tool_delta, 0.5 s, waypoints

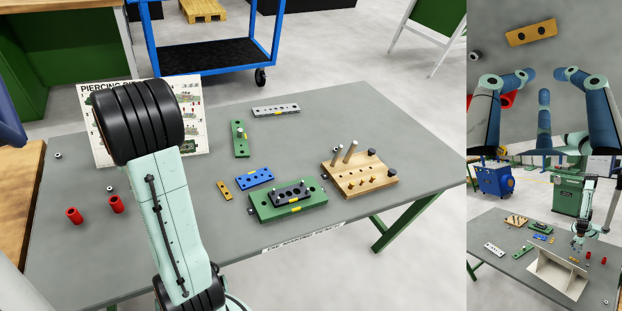R -273 688 515, -1 100 0, 85 1 -53, 30, tips 0 -23 146, 20 12 146, -20 11 146. Base. Camera 759, 2 73 69, 100 -3 0

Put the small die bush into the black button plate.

R500500500500500500501t500500500i500500500m500500500 B525506500
